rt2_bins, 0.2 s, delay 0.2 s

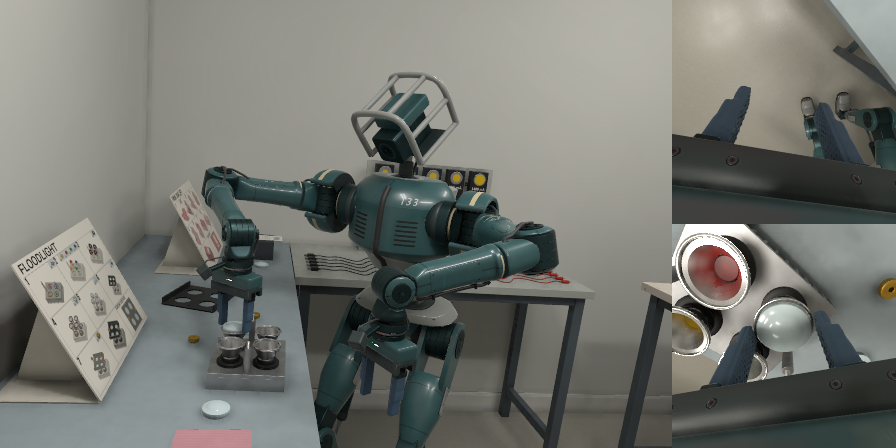R 484 -171 95, 0 1 -100, 0 -100 -1, 60. L 545 229 87, 0 -1 -100, -39 -92 1, 66. Base. Camera 1360 589 574, -84 -50 -20, -52 85 9

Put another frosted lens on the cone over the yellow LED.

0 104 140 144 127 126 125 97 128 128 128 128 128 128 103 128 128 128
